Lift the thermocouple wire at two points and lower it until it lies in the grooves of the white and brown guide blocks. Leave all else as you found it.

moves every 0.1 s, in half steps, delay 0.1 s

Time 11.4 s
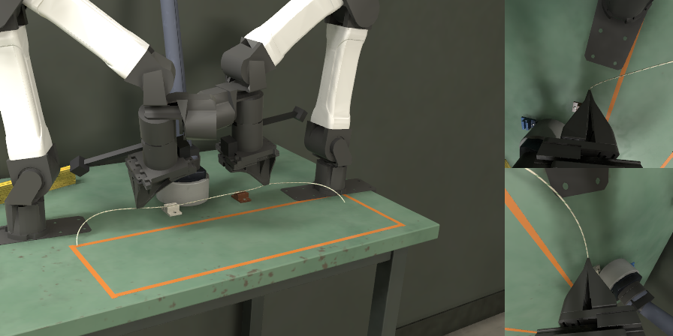C519 R458619520501589546448461576000 L516617555504598517554513417000

R495520503 L500516515
R496516501 L501512511
R496512501 L501508511
R494510500 L503506511
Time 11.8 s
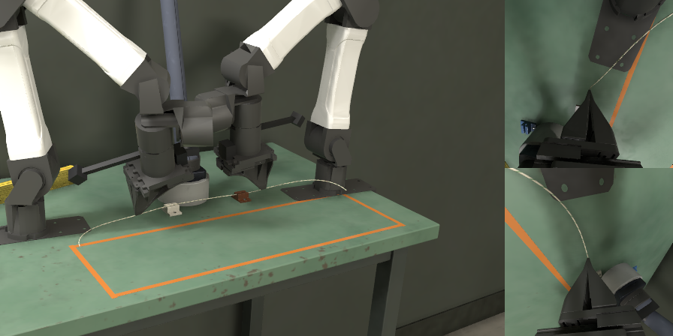C519 R458622521502589546448462576000 L515620557503599516554512417000

hold
hold
hold
R494506500
R493506504 L502506509
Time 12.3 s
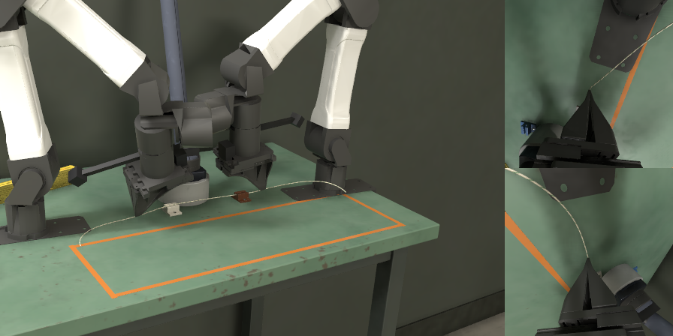C519 R458623522502589546448462576000 L515620557503599516554512417000

R491506504
R491504502 L504506509
hold
hold
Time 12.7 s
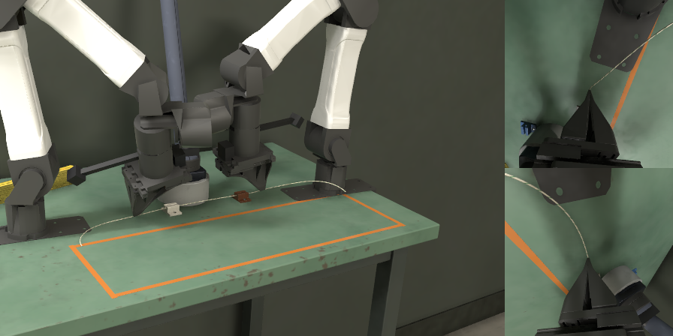C519 R457623522501589546448462576000 L515620557502599516554512417000

hold
R496504499498500499530 L504504507505500497530
hold
L504504507
R508510488 L502504507502500499500
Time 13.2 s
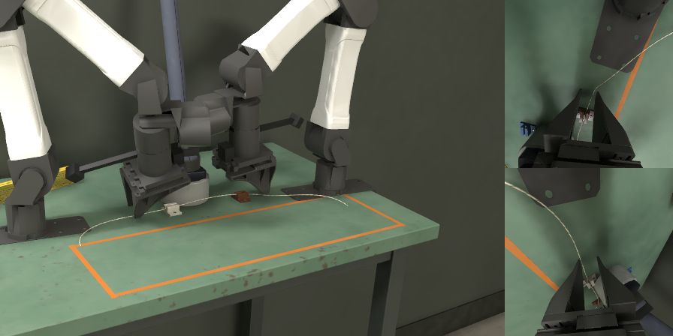C519 R455622524500587549449458575030 L515620557503599517554513417030

hold
hold
R508506486 L504498507
R508496486 L505488505
R509480484491500493500 L506470500501500502500
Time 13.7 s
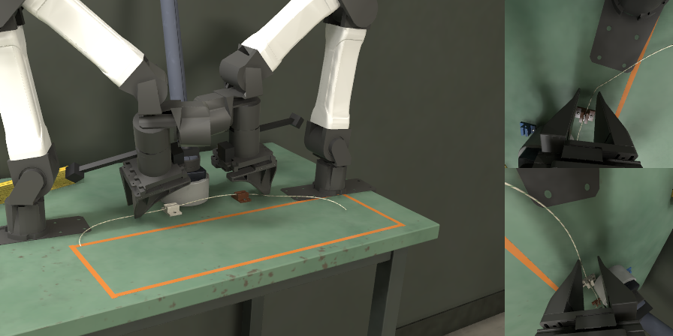C519 R455622524500587549449458575030 L515620557503599517554513417030

R514460481494500490500 L507450490495500509500
R523442471498502485500 L506434473491500518500
R528432460503502482500 L512426456487500523500
R529434456507502483500 L517430449485500525500
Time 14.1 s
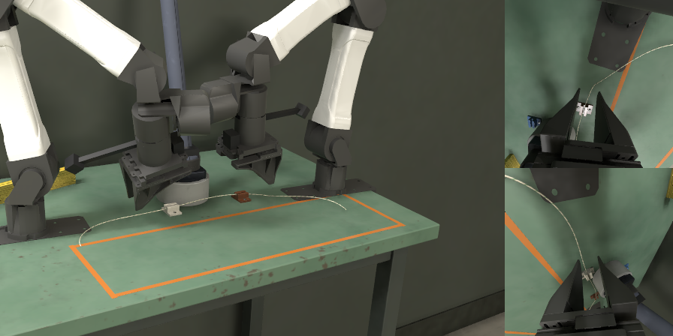C519 R457614521504587548447461575030 L517612555497599514553513416030

R526444460508500486500 L520440450485500525500
R521456469507500490500 L518456459490500522500
R514470479504500493500 L512470472494500515500
R507482490 L504482487
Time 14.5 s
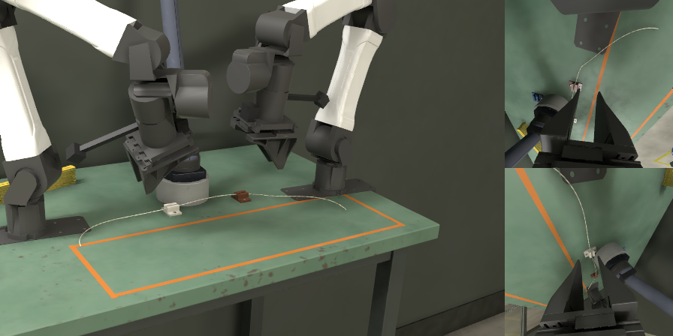C519 R462605515512584554443461573030 L521603546483598506551514415030

hold
R502494501502500501500
R502496501
R500496500
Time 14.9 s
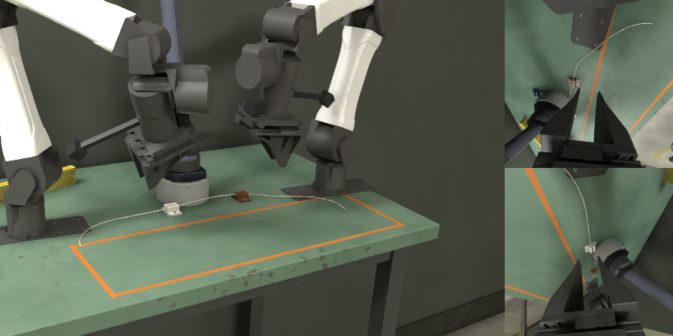C519 R463604514512583554443461573030 L521602545482598505551514415030

hold
hold
hold
hold
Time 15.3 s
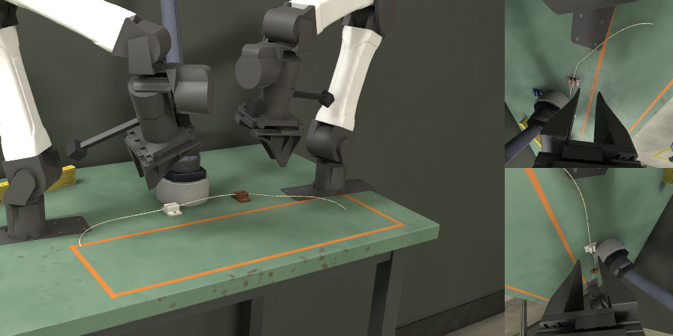C519 R463604514512583554443461573030 L521602545482598505551514415030

hold
hold
hold
hold
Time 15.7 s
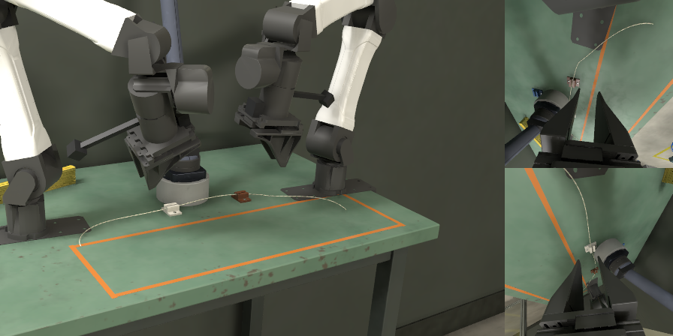C519 R463604514512583554443461573030 L521602545482598505551514415030

done
